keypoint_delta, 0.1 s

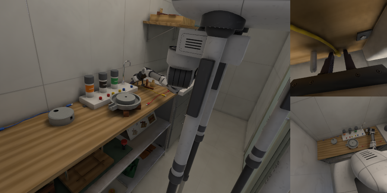R -76 509 1345, -55 71 44, -63 0 -78, 28. Base. Camera 1325, 4 43 90, 100 -10 0

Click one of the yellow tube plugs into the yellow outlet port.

R501508501503502502497502495 B500500500
